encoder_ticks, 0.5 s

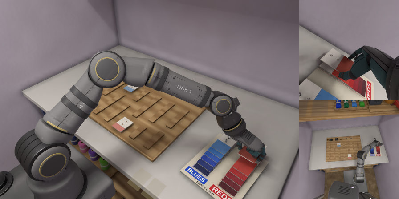R joints 3 49 -45 83 8 29 66, 502 -377 78, 26 -3 -97, -10 -99 0, 33, tips 13 8 104, 12 69 105, 6 37 53. Torso joints 514. Base. Camera -24 -442 651, 58 53 -62, 65 -76 -4
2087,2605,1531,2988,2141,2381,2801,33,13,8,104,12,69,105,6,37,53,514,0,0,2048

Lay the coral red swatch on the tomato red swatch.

2095,2618,1536,2984,2145,2369,2803,17,14,24,103,14,53,103,6,38,53,514,0,0,2048
